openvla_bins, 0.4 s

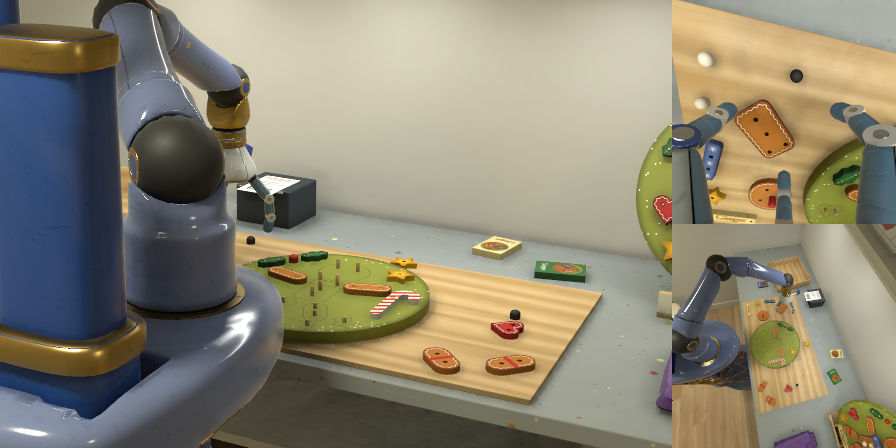R -185 6 1930, -1 95 30, 72 22 -66, 115, tips 0 -66 147, 57 33 147, -57 33 147. Base. Camera 650, 2 -95 -30

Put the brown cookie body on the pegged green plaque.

127 137 131 128 126 127 207 128 128 128 128 128 128 128 128 128 128 128 128
